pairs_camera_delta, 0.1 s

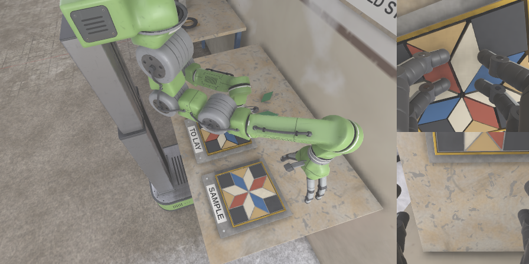R 330 145 689, 6 55 83, -29 -79 55, 126, tips 18 -74 147, 18 74 147, -18 74 147, -18 -74 147. L 165 -24 979, 7 55 83, -7 84 -55, 29, tips 19 23 147, 18 -22 146, -18 -22 146, -18 22 147. Base. Camera 867, -6 -55 -83

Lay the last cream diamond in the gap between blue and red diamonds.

R: position x=+0 y=+0 z=+0 index index_x=+0 index_y=+0 index_z=+0 middle middle_x=+0 middle_y=+0 middle_z=+0 ring ring_x=+0 ring_y=+0 ring_z=+0 | L: position x=-4 y=-31 z=-11 rotation rx=-0.2 ry=-2.6 rz=-3.8 grip=+27 thumb thumb_x=+0 thumb_y=+15 thumb_z=+0 index index_x=+0 index_y=-16 index_z=+0 middle middle_x=+0 middle_y=-16 middle_z=+0 ring ring_x=+0 ring_y=+16 ring_z=+0 | base forward=+0 left=+0 turn_left=+0.0
